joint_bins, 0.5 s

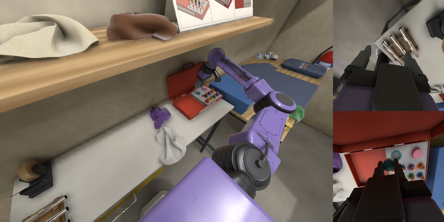R joints 111 91 80 83 -57 -102 23, 473 -606 118, 27 2 -96, 2 -100 -1, 30. L joints 136 105 63 136 39 143 -162, 319 380 121, 0 0 -100, 64 -77 0, 94. Torso joints 671. Base. Head -38 48. Camera 112 -49 556, 53 -41 -74, -62 -79 0

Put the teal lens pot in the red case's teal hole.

118 128 113 120 118 162 113 4 128 128 128 128 128 128 128 255 128 128 128 128 128 128
